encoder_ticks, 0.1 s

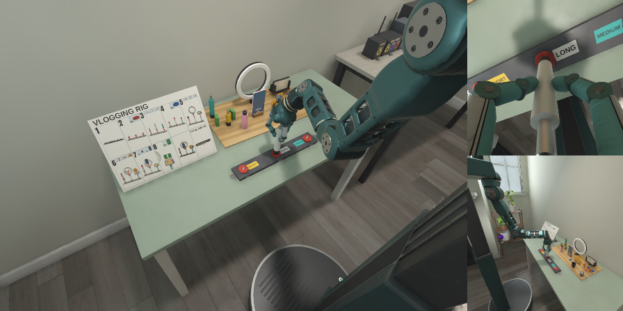R joints 40 14 77 36 -72 114, 436 -219 129, 0 0 -100, -94 -34 0, 19, tips 0 -18 151, 15 9 151, -15 9 150. Torso joints 838. Base. Camera 61 434 846, 46 -47 -76, -72 -70 0
2504,2207,2924,2456,1226,3350,19,0,-18,151,15,9,151,-15,9,150,838,0,0,2048

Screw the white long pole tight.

2467,2162,2987,2311,1375,3672,5,0,-9,147,3,3,145,-3,2,144,838,0,0,2048
